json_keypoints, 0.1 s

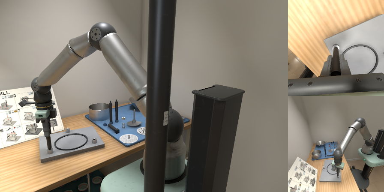R 544 242 133, 0 0 -100, 87 -50 0, 17. Base. Camera -353 437 567, 72 -63 -29, -65 -76 2
{"arm": {"points": [544.3, 242.4, 253.0, 528.1, 251.7, 133.0, 560.2, 233.1, 133.0]}, "base": [0.0, 0.0, 0.000]}

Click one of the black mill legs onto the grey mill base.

{"arm": {"points": [544.2, 242.3, 248.0, 535.5, 247.4, 128.0, 552.8, 237.4, 128.0]}, "base": [0.0, 0.2, 0.000]}
